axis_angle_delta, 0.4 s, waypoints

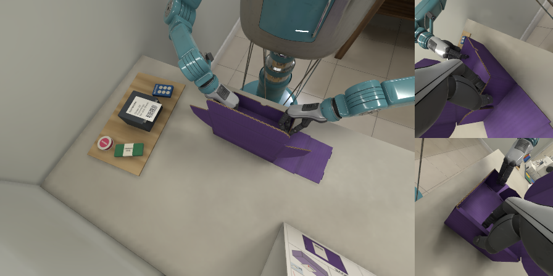R 447 -76 54, 0 -7 -100, 2 100 -7, 5, tips 15 32 123, 16 58 123, 7 45 63. L 428 150 57, 34 -1 -94, 1 100 0, 0, tips 14 -39 124, 20 -52 126, 4 -52 124. Base. Camera 753 83 657, -28 -26 -93, -48 87 -10

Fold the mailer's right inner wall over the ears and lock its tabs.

right position: 0.0 -0.3 0.2; rotation: -0.96 0.02 -0.27 2.0; gripper: 0.0; thumb: 0.1 0.6 -0.1; index: 0.1 -0.4 0.0; middle: 0.0 0.0 0.0
left position: 0.1 0.0 -0.1; rotation: 0.99 -0.11 -0.09 0.1; thumb: 0.3 -1.7 -0.6; index: 0.0 1.3 -0.5; middle: 0.0 0.5 -0.3
base: 0.0 0.0 0.0
